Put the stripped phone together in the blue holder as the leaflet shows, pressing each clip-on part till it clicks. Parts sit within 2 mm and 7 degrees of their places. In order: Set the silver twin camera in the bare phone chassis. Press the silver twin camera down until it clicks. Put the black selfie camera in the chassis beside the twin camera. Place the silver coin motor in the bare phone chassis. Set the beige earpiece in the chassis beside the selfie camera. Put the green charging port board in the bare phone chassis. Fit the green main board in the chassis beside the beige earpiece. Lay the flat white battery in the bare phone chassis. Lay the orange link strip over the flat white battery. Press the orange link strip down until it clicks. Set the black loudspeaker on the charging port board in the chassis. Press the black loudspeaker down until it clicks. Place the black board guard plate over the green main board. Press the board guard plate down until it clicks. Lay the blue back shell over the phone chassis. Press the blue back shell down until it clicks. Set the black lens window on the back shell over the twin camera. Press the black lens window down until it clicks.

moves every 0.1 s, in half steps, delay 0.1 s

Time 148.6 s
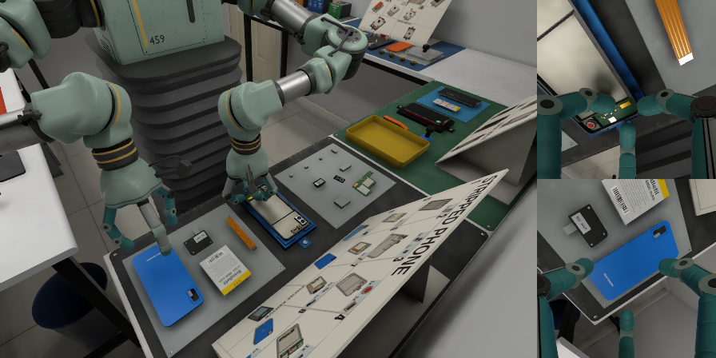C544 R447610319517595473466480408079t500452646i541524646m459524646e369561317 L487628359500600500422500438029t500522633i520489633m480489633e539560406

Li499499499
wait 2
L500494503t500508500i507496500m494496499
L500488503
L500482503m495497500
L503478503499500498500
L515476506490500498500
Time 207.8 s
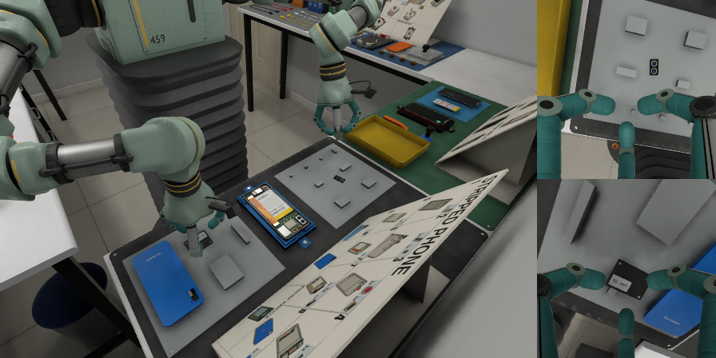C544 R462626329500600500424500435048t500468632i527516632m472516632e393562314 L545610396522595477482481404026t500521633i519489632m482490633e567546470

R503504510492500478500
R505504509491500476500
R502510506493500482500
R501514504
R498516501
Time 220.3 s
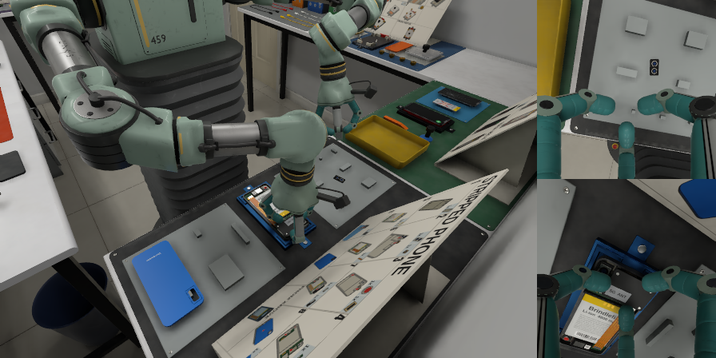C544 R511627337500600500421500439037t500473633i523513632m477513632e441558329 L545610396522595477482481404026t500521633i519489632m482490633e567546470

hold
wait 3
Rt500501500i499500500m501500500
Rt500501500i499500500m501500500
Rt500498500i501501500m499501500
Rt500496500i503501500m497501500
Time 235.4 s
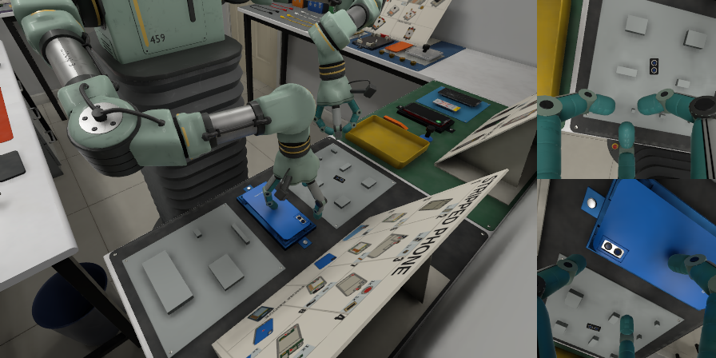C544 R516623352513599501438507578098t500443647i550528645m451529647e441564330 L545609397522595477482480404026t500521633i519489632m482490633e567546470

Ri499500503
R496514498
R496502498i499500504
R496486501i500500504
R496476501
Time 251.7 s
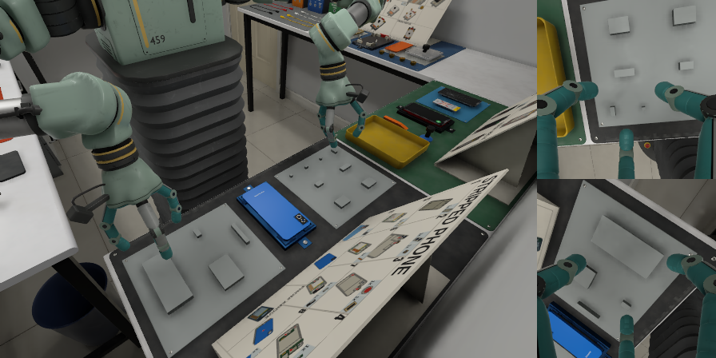C544 R447610318518595473441532574098t500443647i549528647m451529647e369548314 L545610396522595477451490414070t500543645i537478646m463478646e568542470

hold
hold
hold
hold
hold
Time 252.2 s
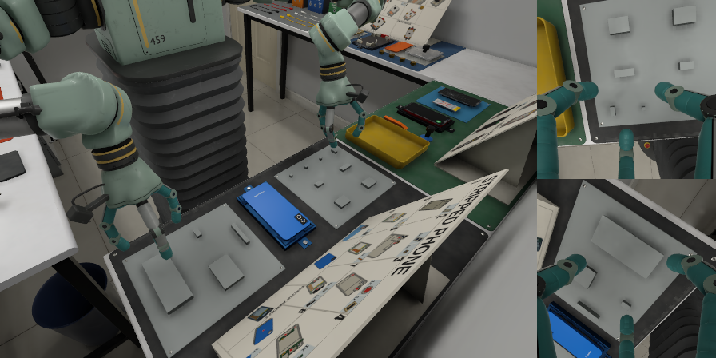C544 R447610318518595473441532574098t500443647i549528647m451529647e369548314 L545610396522595477451490414070t500543645i537478646m463478646e568542470

hold
hold
hold
hold
hold
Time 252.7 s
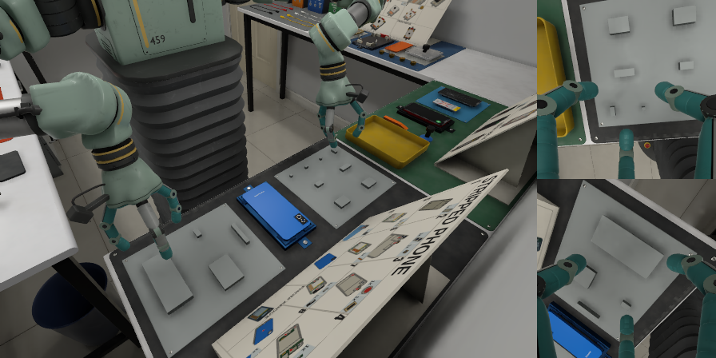C544 R447610318518595473441532574098t500443647i549528647m451529647e369548314 L545610396522595477451490414070t500543645i537478646m463478646e568542470

done
